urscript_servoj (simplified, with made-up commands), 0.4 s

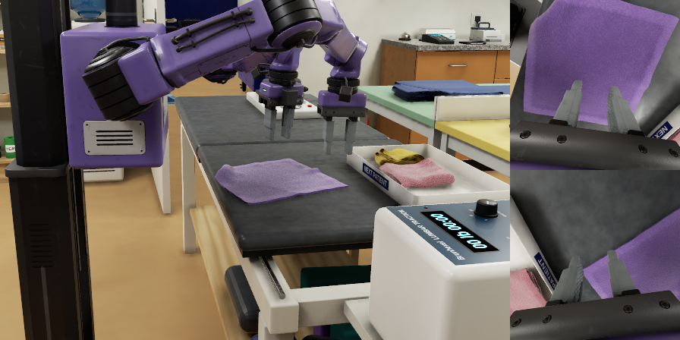R joints 115 8 63 81 -33 -89 -1, 501 18 117, -3 -1 -100, -100 -1 3, 36. L joints 74 53 111 125 -40 -135 56, 390 173 116, -6 5 -100, 90 43 -3, 37. Torso joints 597. Base. Camera 180 -1250 439, 10 95 -28, 99 -11 1
right: servoj([2.0113, 0.1322, 1.1046, 1.4196, -0.5779, -1.5476, -0.0248])
right: rq_move(157)
left: servoj([1.2952, 0.9223, 1.9447, 2.1824, -0.7039, -2.3547, 0.9807])
left: rq_move(155)
set_torso([0.597])
set_base([0.000, 0.000, 0.0000])

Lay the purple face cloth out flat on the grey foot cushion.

right: servoj([1.8212, -0.1289, 1.1773, 1.0140, -0.6076, -1.6597, -0.3671])
left: servoj([1.0849, 1.1690, 2.1473, 2.0641, -0.8453, -2.2434, 0.4661])
set_base([0.000, 0.000, 0.0002])
